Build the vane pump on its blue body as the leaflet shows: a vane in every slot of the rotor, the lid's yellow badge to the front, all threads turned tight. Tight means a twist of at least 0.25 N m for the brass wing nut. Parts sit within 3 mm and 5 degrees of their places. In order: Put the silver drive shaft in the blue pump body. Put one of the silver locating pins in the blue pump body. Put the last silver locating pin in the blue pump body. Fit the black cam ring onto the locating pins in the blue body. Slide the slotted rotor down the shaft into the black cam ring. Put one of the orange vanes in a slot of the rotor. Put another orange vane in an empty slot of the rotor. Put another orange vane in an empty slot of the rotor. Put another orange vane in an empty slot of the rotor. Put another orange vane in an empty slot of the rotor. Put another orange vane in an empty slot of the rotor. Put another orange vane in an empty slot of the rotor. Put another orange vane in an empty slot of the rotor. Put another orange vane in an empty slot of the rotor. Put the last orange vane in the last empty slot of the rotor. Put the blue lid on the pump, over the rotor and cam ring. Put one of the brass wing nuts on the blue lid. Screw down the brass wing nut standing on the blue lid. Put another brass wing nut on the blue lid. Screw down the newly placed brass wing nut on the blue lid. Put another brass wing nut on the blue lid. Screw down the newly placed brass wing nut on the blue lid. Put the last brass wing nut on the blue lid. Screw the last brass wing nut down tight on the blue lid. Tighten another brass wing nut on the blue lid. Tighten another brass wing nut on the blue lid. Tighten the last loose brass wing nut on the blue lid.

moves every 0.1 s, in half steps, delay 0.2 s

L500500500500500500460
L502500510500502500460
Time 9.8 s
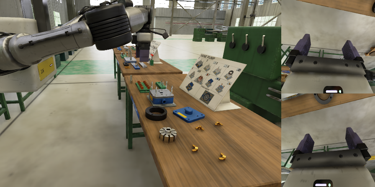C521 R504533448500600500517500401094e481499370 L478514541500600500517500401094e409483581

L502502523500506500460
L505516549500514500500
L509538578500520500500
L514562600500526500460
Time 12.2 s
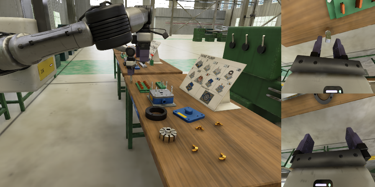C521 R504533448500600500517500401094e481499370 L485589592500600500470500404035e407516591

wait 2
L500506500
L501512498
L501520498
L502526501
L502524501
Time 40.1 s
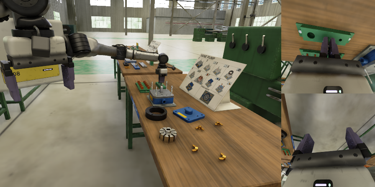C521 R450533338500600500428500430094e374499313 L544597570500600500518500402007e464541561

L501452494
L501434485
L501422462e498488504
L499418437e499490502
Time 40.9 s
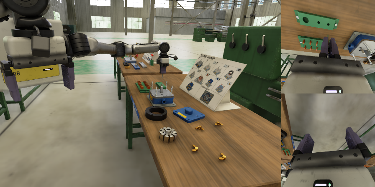C521 R450533338500600500428500430094e374499313 L544574557500600501518500402007e463537562

L495490386e528478489
L496498385e531476486
L496502385497498501500
L498502386
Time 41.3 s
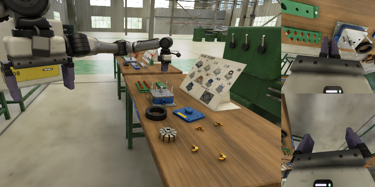C521 R450533338500600500428500430094e374499313 L543567530500600501518501402007e469533560

L497504387
L498510390
L497524405
L497540425
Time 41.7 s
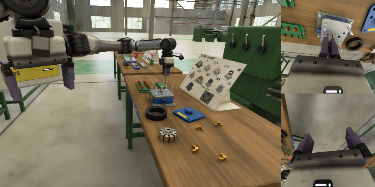C521 R450533338500600500428500430094e374499313 L543567509500600500519500402007e476530556

L499554453
L500558478
L499546493
L500528500
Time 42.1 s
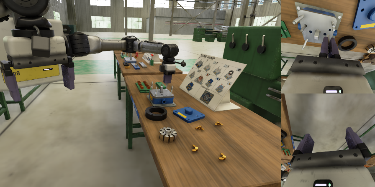C521 R450533338500600500428500430094e374499313 L542575492500600500519500402007e484527550

L500512500e501506498
L500504500e501508498
hold
hold
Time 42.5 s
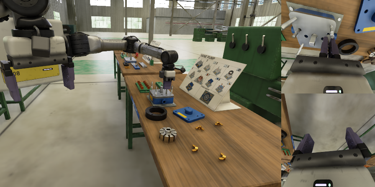C521 R450533338500600500428500430094e374499313 L542582491500600500519500402007e485527549

hold
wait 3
L502504501501500498500
L501506503
L499508502
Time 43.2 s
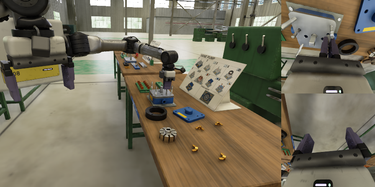C521 R450533338500600500428500430094e374499313 L542582491500600500519500402007e485527549

L500508500
L500510500
L500512500
L500514500
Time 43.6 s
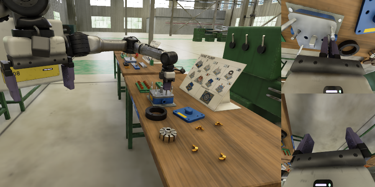C521 R450533338500600500428500430094e374499313 L542584491500600500519500402007e485527549

L500510500
L500506500
L500504500
hold
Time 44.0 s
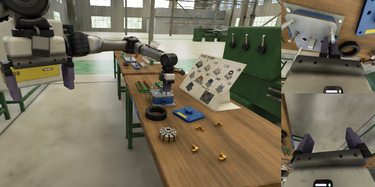C521 R450533338500600500428500430094e374499313 L542587491500600500519500402007e485527549

hold
L500500500
hold
hold
hold
L500500500500500500510
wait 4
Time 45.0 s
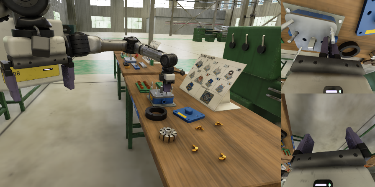C521 R450533338500600500428500430094e374499313 L542587491500600500519500402007e485527549

hold
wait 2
L500480500
L500462500500500500523
L500468496500496500500
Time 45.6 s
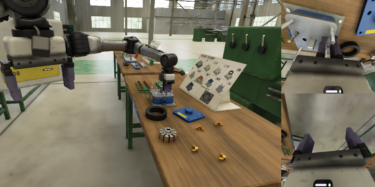C521 R450533338500600500428500430094e374499313 L542587491500600500519500402017e485527549

L499486488500488500500
L494496466500472500500
L491500445500454500500
L489500428500438500500
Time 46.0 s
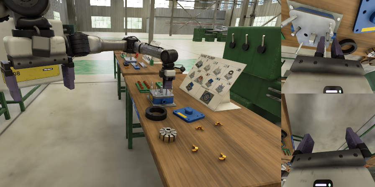C521 R450533338500600500428500430094e374499313 L542581490500600500523500403026e485527549

L488502419500428500500
L487506413499426502500
L486512415499426502500
L487530418500426500500
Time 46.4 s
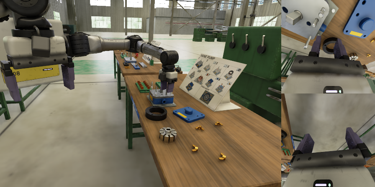C521 R450533338500600500428500430094e374499313 L540581476501600500562500421040e493524542

L488548421500430500500
Re500500500 L490560437500444500500e537494442
L492560456498460499500
L497546479498480499500
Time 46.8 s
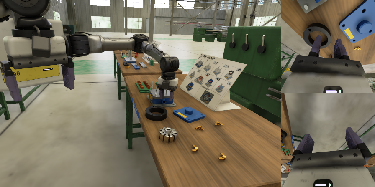C521 R450533338500600500428500430094e374499313 L537587458500600500594501465040e503522529

L498530495500494500500
L499514502
hold
hold
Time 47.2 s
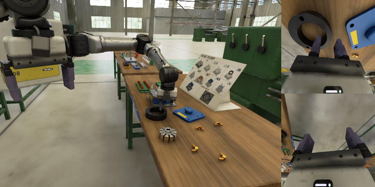C521 R450533338500600500428500430094e374499313 L536598452500600500598500483040e507523522

hold
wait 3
L500508500
L501516498
L501528498500498500500
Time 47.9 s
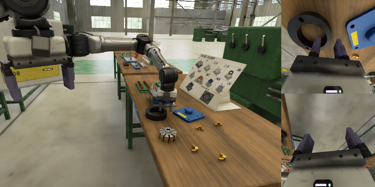C521 R450533338500600500428500430094e374499313 L536598452500600500598500482040e507523522

L501536498
L500530500
L500520500
L500510500
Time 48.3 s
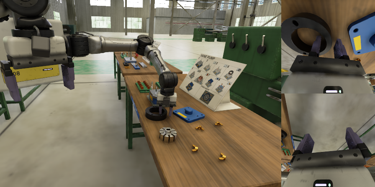C521 R450533338500600500428500430094e374499313 L536605451500600500599500483040e508524520

hold
L500500500
L500500500500500500460
hold
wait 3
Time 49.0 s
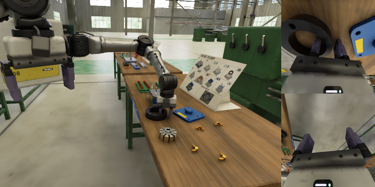C521 R450533338500600500428500430094e374499313 L536606451500600500599500483040e508525519

hold
hold
hold
hold
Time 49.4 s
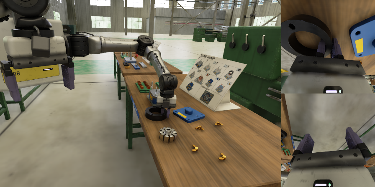C521 R450533338500600500428500430094e374499313 L536606452500600500599500483018e508525519

hold
L500486500
L500470500
L501440503499508502500
L502416510501518503500
L499398524501540503500
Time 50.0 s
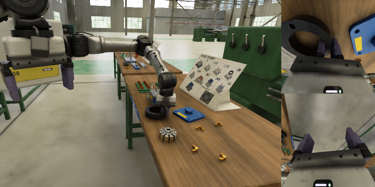C521 R450533338500600500428500430094e374499313 L535601452501600500598499481019e507524522

L493396537501560503500
L490402544500572504500
L489410546500576504500
L491430547501578503500
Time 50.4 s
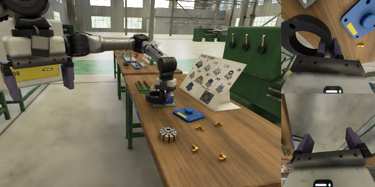C521 R450533338500600500428500430094e374499313 L534583458502600500586498449019e502522530

L492454549502580501500
L490474548503580504500
L490486548503578504500e470514530
L490492548504578502500e468516529
